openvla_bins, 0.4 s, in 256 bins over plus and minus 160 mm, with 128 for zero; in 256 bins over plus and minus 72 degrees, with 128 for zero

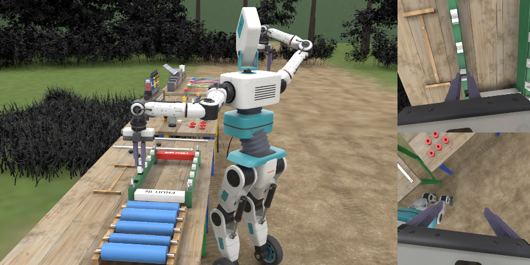R 427 -424 2397, -1 96 29, 77 -18 61, 128. L -260 143 1575, -1 96 29, 100 4 -8, 17. Base. Camera 721, 1 -96 -29

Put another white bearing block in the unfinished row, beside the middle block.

128 128 128 128 128 128 255 128 131 129 128 128 128 0 128 128 128
